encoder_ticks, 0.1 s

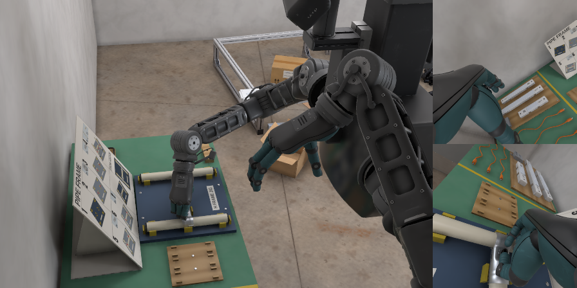R joints 12 51 -31 112 72 -64 -42, 425 -200 800, 0 -2 -100, 29 96 -2, 4, tips 17 33 106, 18 61 107, 7 43 74, -10 40 66. L joints 120 72 -56 135 108 -110 66, 293 246 1296, 0 0 -100, -100 0 0, 96, tips 15 12 123, 21 -106 124, 4 -106 125, -13 -107 122. Torso joints 339. Base. Camera 544 908 1848, -15 -80 -58, -99 17 2
2189,2626,1692,3320,2867,1323,1571,4,17,33,106,18,61,107,7,43,74,-10,40,66,3409,2862,1414,3585,3280,792,2802,96,15,12,123,21,-106,124,4,-106,125,-13,-107,122,339,0,0,2048

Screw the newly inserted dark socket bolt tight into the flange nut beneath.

2306,2581,1623,3213,3001,1161,1262,4,17,33,106,17,62,108,7,43,74,-10,40,66,3409,2863,1415,3585,3281,792,2801,96,15,12,123,21,-106,124,4,-106,125,-13,-107,122,339,0,0,2048
